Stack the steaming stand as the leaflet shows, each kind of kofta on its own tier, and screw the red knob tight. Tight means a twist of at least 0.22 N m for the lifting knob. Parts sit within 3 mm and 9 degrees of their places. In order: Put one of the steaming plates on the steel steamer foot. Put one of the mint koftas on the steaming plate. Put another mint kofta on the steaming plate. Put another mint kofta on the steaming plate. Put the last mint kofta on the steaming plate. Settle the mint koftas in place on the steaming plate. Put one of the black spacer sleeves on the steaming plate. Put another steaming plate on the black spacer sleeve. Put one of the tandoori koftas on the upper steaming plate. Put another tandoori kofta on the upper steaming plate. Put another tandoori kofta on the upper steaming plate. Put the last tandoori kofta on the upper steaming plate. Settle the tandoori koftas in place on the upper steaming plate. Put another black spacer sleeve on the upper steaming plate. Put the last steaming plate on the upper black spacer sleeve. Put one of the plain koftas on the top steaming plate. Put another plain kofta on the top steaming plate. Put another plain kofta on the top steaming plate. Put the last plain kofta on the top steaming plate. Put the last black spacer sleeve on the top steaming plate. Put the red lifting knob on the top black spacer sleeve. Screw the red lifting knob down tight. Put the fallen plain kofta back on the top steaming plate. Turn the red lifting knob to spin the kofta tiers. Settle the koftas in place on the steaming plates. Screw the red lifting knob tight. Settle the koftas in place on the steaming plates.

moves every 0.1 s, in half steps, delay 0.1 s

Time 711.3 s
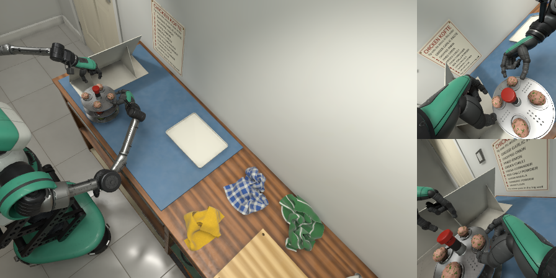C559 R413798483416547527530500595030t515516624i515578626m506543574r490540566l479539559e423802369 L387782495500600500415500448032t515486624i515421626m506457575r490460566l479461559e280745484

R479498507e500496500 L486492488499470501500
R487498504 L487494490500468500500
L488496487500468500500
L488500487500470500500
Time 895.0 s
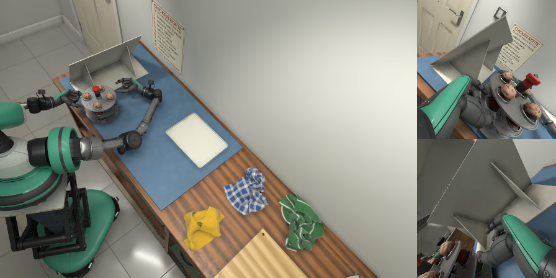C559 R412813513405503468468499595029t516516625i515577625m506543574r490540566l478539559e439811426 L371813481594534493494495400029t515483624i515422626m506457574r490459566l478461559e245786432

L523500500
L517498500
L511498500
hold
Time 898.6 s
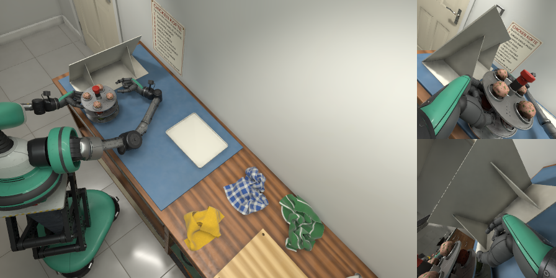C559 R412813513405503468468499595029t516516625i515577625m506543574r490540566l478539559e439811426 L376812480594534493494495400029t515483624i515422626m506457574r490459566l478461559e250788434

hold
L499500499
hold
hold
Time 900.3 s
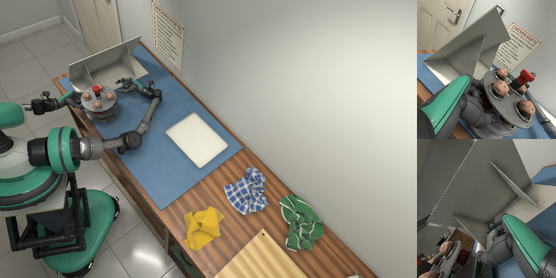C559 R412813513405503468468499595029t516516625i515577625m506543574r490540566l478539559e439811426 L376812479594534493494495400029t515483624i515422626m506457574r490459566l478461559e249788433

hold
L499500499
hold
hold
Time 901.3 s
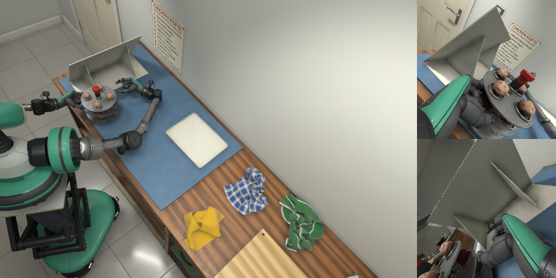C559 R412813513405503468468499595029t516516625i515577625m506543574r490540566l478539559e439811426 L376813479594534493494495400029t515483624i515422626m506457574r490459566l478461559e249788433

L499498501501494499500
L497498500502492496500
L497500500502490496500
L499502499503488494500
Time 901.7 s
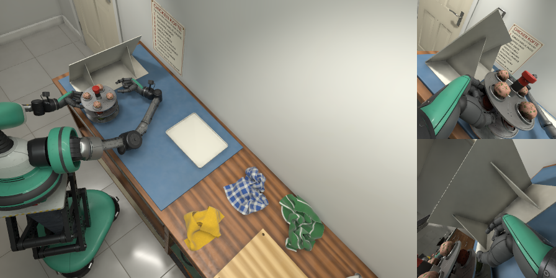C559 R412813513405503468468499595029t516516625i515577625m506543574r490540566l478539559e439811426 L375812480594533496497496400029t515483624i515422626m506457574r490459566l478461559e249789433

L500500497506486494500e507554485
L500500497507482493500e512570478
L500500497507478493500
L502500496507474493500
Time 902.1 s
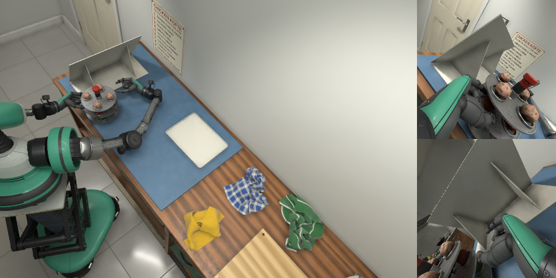C559 R412813513405503468468499595029t516516625i515577625m506543574r490540566l478539559e439811426 L375813480595530506507499400029t515483624i515422626m506457574r490459566l478461559e250799430

L504498496510472493500e533574474
L504500496513470493500e545584466
L507500496513468493500
L509498497513468493500
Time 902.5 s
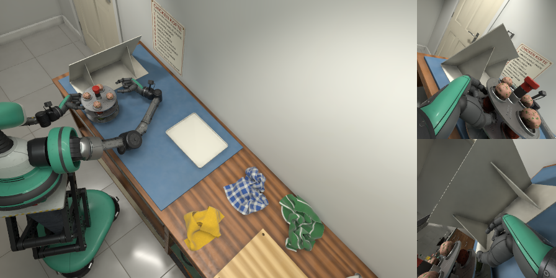C559 R412813513405503468468500595029t516516625i515577625m506543574r490540566l478539559e439811426 L376812480593525526525505403029t515483624i515422626m506457574r490459566l478461559e256814425

L511498497513470493500
L511500497511474495500
L507500499506484497500
L503500500
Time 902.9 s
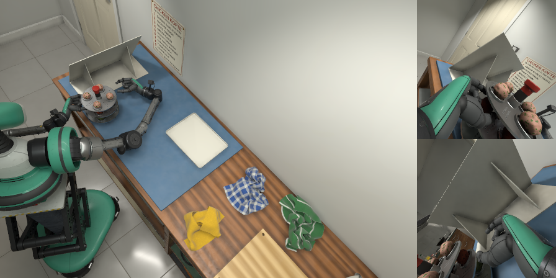C559 R412813513405503468468499595029t516516625i515577625m506543574r490540566l478539559e439811426 L377812481587518546545511411029t515483624i515422626m506457574r490459566l478461559e266823421

L500500500500498500500
hold
hold
hold
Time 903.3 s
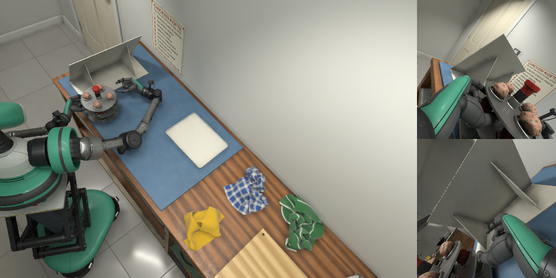C559 R412813513405503468468499595029t516516625i515577625m506543574r490540566l478539559e439811426 L378812481585517549548512413029t515483624i515422626m506457574r490459566l478461559e268824420

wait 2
L497498500
hold
L496498498
hold
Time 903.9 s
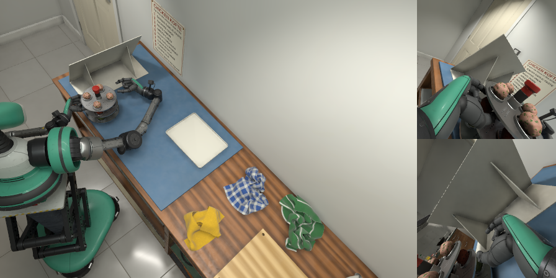C559 R412813513405503468468499595029t516516625i515577625m506543574r490540566l478539559e439811426 L377812481585518549548512413029t515483624i515422626m506457574r490459566l478461559e267824420

L496500498
hold
hold
L499498499
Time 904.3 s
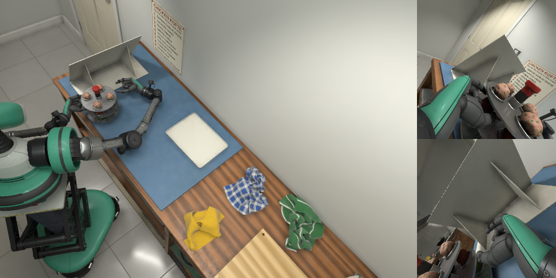C559 R412813513405503468468499595029t516516625i515577625m506543574r490540566l478539559e439811426 L377812480585518549548512413029t515483624i515422626m506457574r490459566l478461559e267824420

L496498498
hold
L496500498
hold
hold
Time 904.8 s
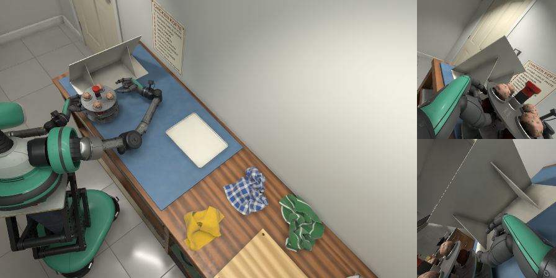C559 R412813513405503468468499595029t516516625i515577625m506543574r490540566l478539559e439811426 L376812480585518549548512413029t515483624i515422626m506457574r490459566l478461559e266824420

hold
L499500501
hold
L497500503e496494504
hold
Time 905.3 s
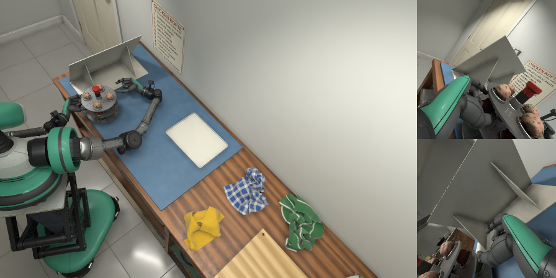C559 R412813513405503468468499595029t516516625i515577625m506543574r490540566l478539559e439811426 L376812480585517549548512413029t515483624i515422626m506457574r490459566l478461559e266824420

L499500501
L500500503
L498500504
hold
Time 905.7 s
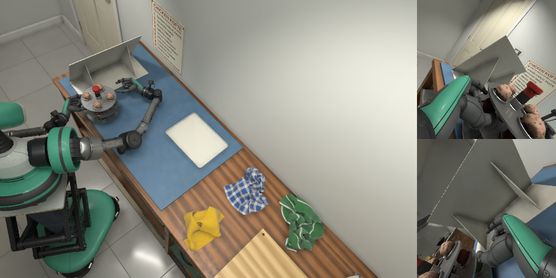C559 R412813513405503468468499595029t516516625i515577625m506543574r490540566l478539559e439811426 L376812481585518549548512413029t515483624i515422626m506457574r490459566l478461559e265823420

hold
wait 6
L500500497
hold
hold
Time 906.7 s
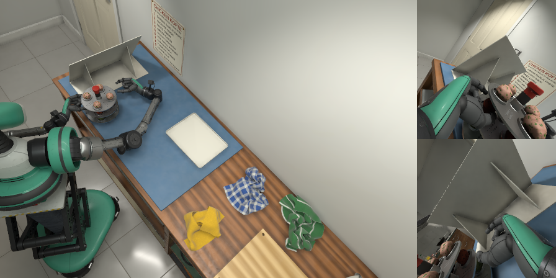C559 R412813513405503468468499595029t516516625i515577625m506543574r490540566l478539559e439811426 L375812481585518549548512413029t515483624i515422626m506457574r490459566l478461559e265823420

L501498499
hold
hold
L500500497
hold
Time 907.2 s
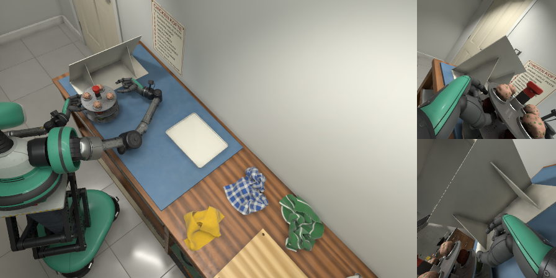C559 R412813513405503468468499595029t516516625i515577625m506543574r490540566l478539559e439811426 L376812481585518549548512413029t515483624i515422626m506457574r490459566l478461559e266823420

L503500497
hold
hold
hold
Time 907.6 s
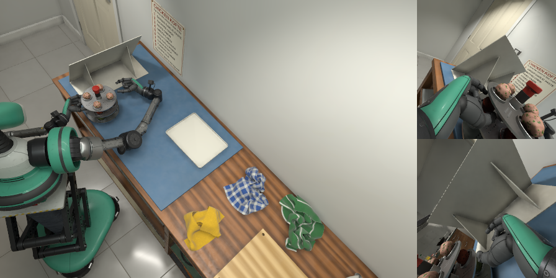C559 R412813513405503468468499595029t516516625i515577625m506543574r490540566l478539559e439811426 L376812480585518549548512413029t515483624i515422626m506457574r490459566l478461559e266824420

L499498499
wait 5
L494500497
L487500493
L476500490500504500500
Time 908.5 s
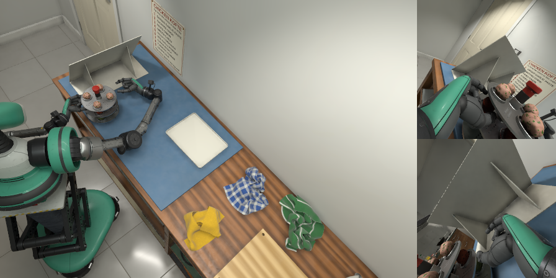C559 R412813513405503468468499595029t516516625i515577625m506543574r490540566l478539559e439811426 L376812480585518549548512413029t515483624i515422626m506457574r490459566l478461559e266824420

L466500488497506500500e458492493
L459502489494510500500e445486495
L461502491494514500500e439482492
L463506496493516501500
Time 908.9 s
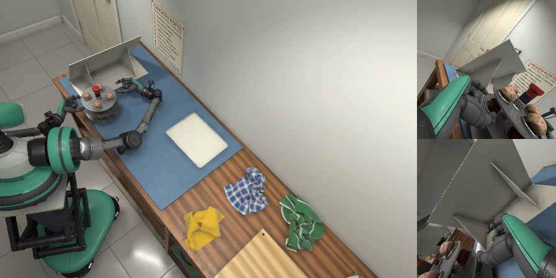C559 R412813513405503468468499595029t516516625i515577625m506543574r490540566l478539559e439811426 L370812478587518545544510411029t515483624i515422626m506457574r490459566l478461559e258822419

L468506498493518501500
L472510502493518501500
L476510504493518501500e459484486
L477512505492516500500e466490485
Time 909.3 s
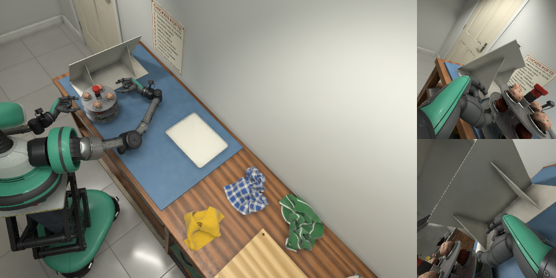C559 R412813513405503468468499595029t516516625i515577625m506543574r490540566l478539559e439811426 L363814477592521534533506406029t515483624i515422626m506457574r490459566l478461559e247818417

L480514505492516500500e469488488
L483518505493518501500e470482495
L486518508493518501500
L489520508491518503500
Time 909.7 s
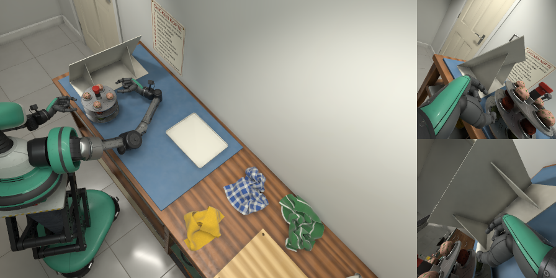C559 R412813513405503468468499595029t516516625i515577625m506543574r490540566l478539559e439811426 L359817478595523522522501403029t515483624i515422626m506457574r490459566l478461559e241816414

L491520508491516503500
L493522507493516501500
L496522507494514500500
L498518504496512501500
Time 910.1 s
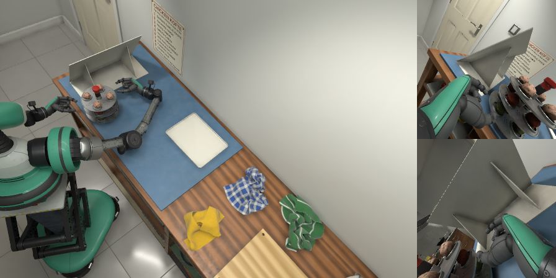C559 R412813513405503468468499595029t516516625i515577625m506543574r490540566l478539559e439811426 L358821479597524509511495401029t515483624i515422626m506457574r490459566l478461559e237811415

L498512504497508503500
L500508503499504501500
hold
hold
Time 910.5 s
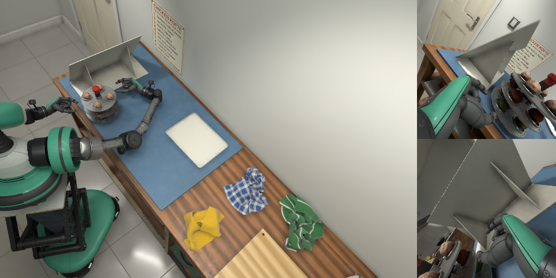C559 R412813513405503468468499595029t516516625i515577625m506543574r490540566l478539559e439811426 L357825480597525503505493400029t515483624i515422626m506457574r490459566l478461559e236808417

hold
hold
R511488497 L487492495501498501500
R527474493499502499500t499497500i500503500 L475482491503498503500t500503500i500498500
R544458485496506498500t499491500i500508500 L459472486504496507500t500509500i500492500
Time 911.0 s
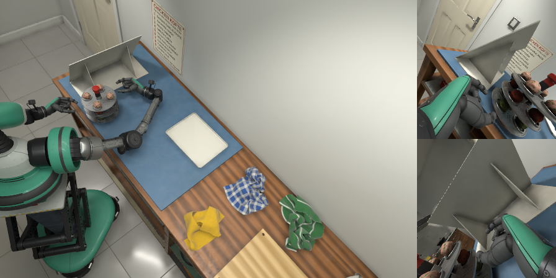C559 R413812513405503468468500595029t515516625i515577625m506543574r490540566l478539559e439811426 L356824479597526504506494400029t515483624i515422626m506457574r490459566l478461559e236808416

R556450477494510497500t499486500i500514500 L452468485504494507500t500514500i500487500e457462481
R567450469493514496500t500483500i500517500 L447466485507494507500t500517500i500483500
R572450462490518496500t500482499i500514500 L449466485507494507500t500517500i500483499
R569456459487520495500t501484498i501514499e538480436 L458472488504496507500t500516499i500485498
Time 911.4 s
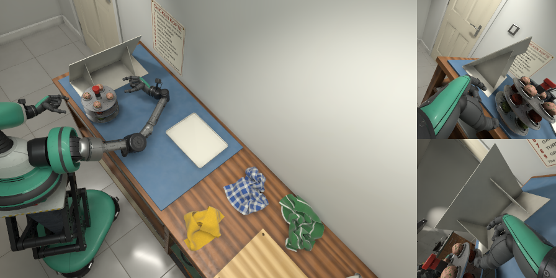C559 R425802508403505476476504597054t515500625i515594625m506543574r490540566l478539559e445806420 L346818477595530508510498400053t515499624i515406626m506457574r490459566l478461559e228802412

R562460457487522495500i501509498e530488436 L469478491503498506500
R549472464490518496500e519496448 L482490495
R534480475493512496500t500499500 L494496497
R519490488496506498500
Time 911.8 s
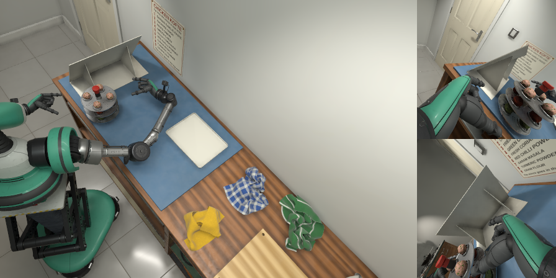C559 R436795501401507489490513599072t515487623i516605624m506543574r490540566l478539559e452803408 L340814475594533511511500401071t515512623i515394624m506457574r490459566l478461559e222796409

hold
hold
hold
hold
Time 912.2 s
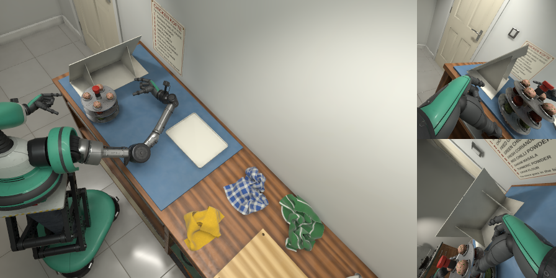C559 R438794500401507491492514599072t515488623i516605623m506543574r490540566l478539559e453803405 L340814475594533511511500401072t515512623i515394624m506457574r490459566l478461559e222797409

hold
hold
hold
hold
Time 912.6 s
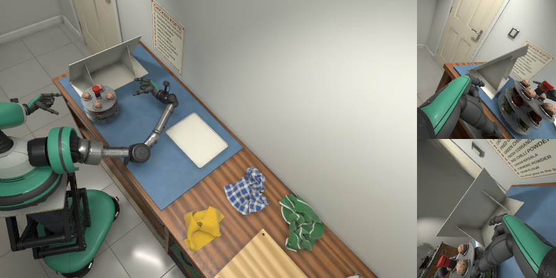C559 R438795500401507491492514599072t515488623i516605623m506543574r490540566l478539559e452803406 L340814475594533511511500401072t515512623i515394624m506457574r490459566l478461559e222797409

hold
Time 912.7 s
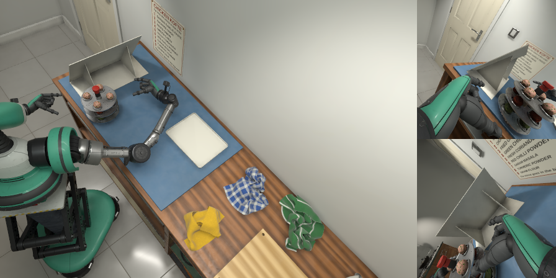C559 R438795500401507491492514599072t515488623i516605623m506543574r490540566l478539559e452803406 L340814475594533511511500401072t515512623i515394624m506457574r490459566l478461559e222797409

hold
hold
hold
hold
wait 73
done
